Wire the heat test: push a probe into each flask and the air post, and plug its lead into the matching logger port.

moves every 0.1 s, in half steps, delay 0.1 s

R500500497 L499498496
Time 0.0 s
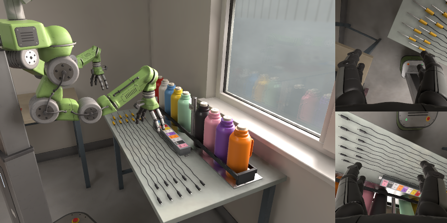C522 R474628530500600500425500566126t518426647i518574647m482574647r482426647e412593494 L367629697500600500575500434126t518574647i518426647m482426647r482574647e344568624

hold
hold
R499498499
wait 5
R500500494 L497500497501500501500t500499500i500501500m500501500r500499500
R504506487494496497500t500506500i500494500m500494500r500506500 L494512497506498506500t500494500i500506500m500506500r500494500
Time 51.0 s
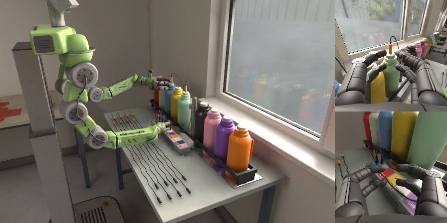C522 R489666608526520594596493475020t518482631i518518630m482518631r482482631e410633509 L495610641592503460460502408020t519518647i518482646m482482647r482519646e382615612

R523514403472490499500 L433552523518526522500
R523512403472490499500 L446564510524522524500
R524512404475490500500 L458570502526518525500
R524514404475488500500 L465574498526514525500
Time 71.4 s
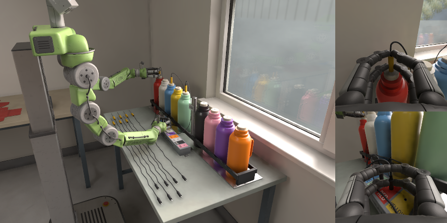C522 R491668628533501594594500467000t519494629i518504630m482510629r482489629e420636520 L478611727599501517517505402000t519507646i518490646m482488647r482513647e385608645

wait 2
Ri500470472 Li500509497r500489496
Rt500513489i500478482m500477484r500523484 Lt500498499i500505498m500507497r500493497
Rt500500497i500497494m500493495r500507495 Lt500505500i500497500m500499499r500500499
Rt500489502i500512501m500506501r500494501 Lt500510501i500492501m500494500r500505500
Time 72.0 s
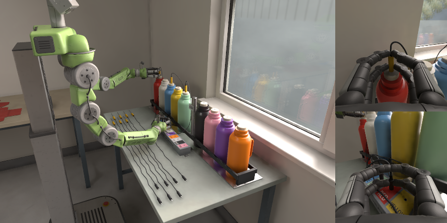C522 R491668628533502594594500467000t519494630i518504630m482510629r482490629e420636520 L478611727599501517517505402001t519507646i518490646m482488647r482513647e385608645

Rt500488502i500515501m500508501r500492501 Lt500511501i500491501m500493500r500505500
Rt500488502i500515502m500509502r500492502 Lm500494500r500505501
Rt500496500i500507501m500506501 Lt500503500i500497500m500497500r500502500
Ri500501500m500501500r500499500
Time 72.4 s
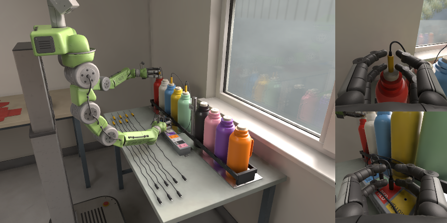C522 R491668628533502594594500467019t518482631i518517630m482517630r482483630e419636520 L479611727599501517517505402020t519518647i518482647m482482647r482518647e385608645

R499496493m500499500 L493496496m500501500
R495488480t500501500r500501500 L477496494
R489480463 L459494489
R488478442494498500500 L441490479499500499500
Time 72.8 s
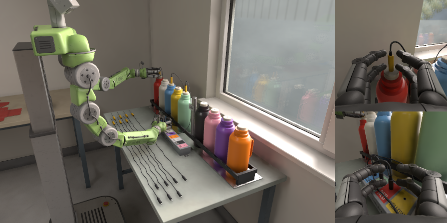C522 R491667626533502594594500467021t518482631i518518631m482518631r482482630e418636518 L477611726599501517517505402021t519519647i518482647m482482647r482518646e384609644

R493482426486494500500 L430490470496502499500
R504496415476490498500 L426496455497504503500
R516510410469488497500 L429506444500508506500
R520516408466486499500 L450530440505514514500
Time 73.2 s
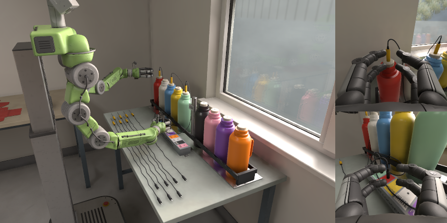C522 R490665612529511595596496471020t518482631i518518631m482518631r482482631e411634510 L462610720599502516516503401021t519519647i518482647m482482647r482518646e377613637

R521520410463486499500e504476496 L473550440509518524500e490508487
R521520410463488499500 L488560445512520527500
R520520408463486499500 L494564450515522527500
R520518408463486499500 L498564452516522529500
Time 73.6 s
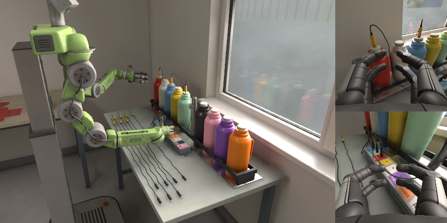C522 R494669592521535591598489482020t518482631i518518631m482518631r482482631e411630508 L455619708598516506504511401021t519519647i518482646m482482647r482518646e373616630

R520516411463486499500 L501560452515520530500
R520516411463486499500 L502560453515520530500
R520514411465486498500 L499558456516520529500
R520512414465484498500 L498556460515520527500
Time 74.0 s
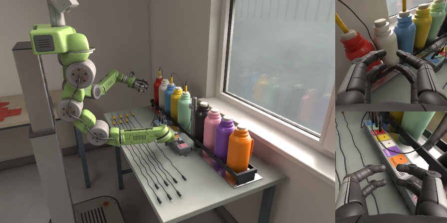C522 R498674572512558580599485496020t518482631i518518631m482518631r482482631e415627508 L455634698593537494486521403021t519519647i518482646m482482647r482518646e374617628

R518510415462484498500 L495554463514520529500
R520510414462486498500e521494499 L492552469515520530500e510490499
R520510414463486499500 L489548474515520530500
R520508417463484499500 L488544479515520527500
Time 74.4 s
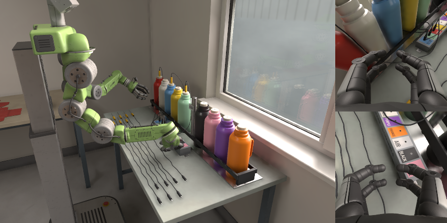C522 R502677553506577563598484510020t518482631i518518631m482518631r482482631e421625508 L454647690581557487467526410021t519519647i518482646m482482647r482518646e375616626

R520506417463484499500 L485542484515520527500
R520506417463486499500 L480540488515520530500
R518506418465486498500 L478538491515520530500
R518508418465484498500 L475536497516520529500
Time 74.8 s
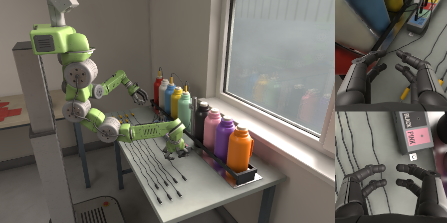C522 R507679534501591541596488523020t518482631i518518631m482518631r482482631e429623507 L451657686565574483448527419021t519519647i518482646m482482647r482518646e378615627

R518508418462484498500 L473532501516520529500
R517506420462486498500 L469528505515518530500
R517506425465486498500 L469528508515518527500
R514506439472488499500 L466526511515520527500
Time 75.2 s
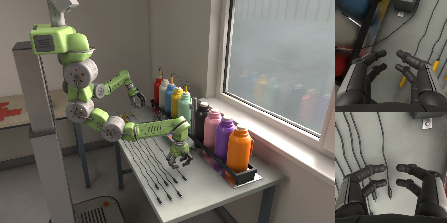C522 R511681516500599516593494536020t518482631i518518631m482518631r482482631e434622507 L444665686545588484431522431021t519519647i518482646m482482647r482518646e380615628

R511504456480490500500 L466526511515520530500
R506502477 L467526512516520529500
R502500493496498499500 L464526512516518529500
R499498499 L464526512516518529500
